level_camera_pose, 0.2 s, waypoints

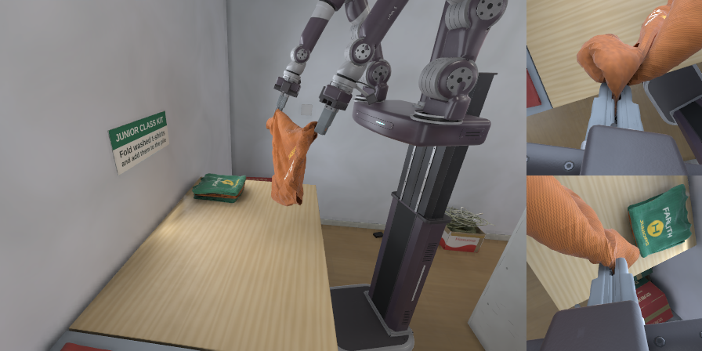R 67 179 1067, -33 94 -3, -91 -31 28, 3. L 177 179 751, -34 94 2, 59 20 78, 6. Base. Camera 647, 1 40 91, 100 -2 0
R517545517467594497409469528003 L544545438466594502559520578006 B500500500

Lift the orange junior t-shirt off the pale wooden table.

R517545517467594497409469528001 L544545438466594502559520578005 B494492561
